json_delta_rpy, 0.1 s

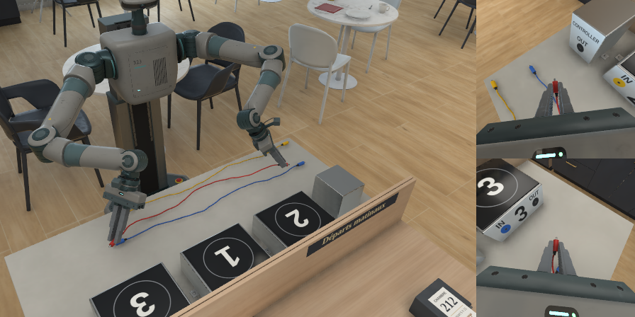R 745 -454 89, 29 -49 -82, -87 -50 -1, 13. L 743 254 88, 28 50 -82, 87 -49 0, 13. Base. Camera 1684 -680 1128, -63 47 -62, 58 81 3

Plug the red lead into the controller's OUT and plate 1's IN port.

{"right": {"position": {"x": 7.0, "y": 23.0, "z": 0.9}, "rotation": {"roll": 0.0, "pitch": 0.1, "yaw": 2.9}, "grip": 0.00}, "left": {"position": {"x": 6.6, "y": 5.8, "z": 0.9}, "rotation": {"roll": 0.1, "pitch": 0.1, "yaw": -2.9}, "grip": 0.00}}
